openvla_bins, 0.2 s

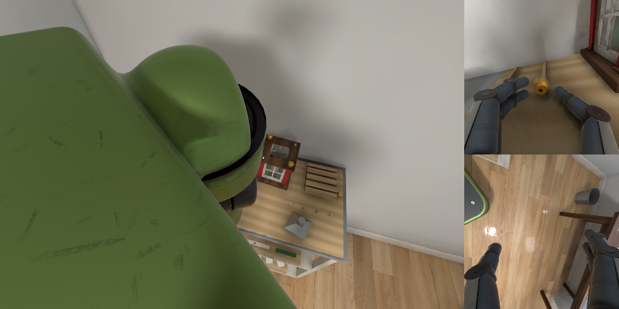R 406 717 579, 43 51 75, 90 -28 -33, 126, tips 0 -75 146, 12 74 147, -12 74 147. L 9 96 1112, 16 -69 71, 92 37 15, 40, tips 0 29 145, 12 -28 147, -12 -28 147. Base. Head 68 55. Camera 998, 0 -58 -82

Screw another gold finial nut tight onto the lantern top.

128 128 128 128 128 128 255 128 128 128 128 128 128 128 128 128 128 121 118 123 127 128 81 128 128 128 128 128 128 128 128 128 128 128 128 128 128
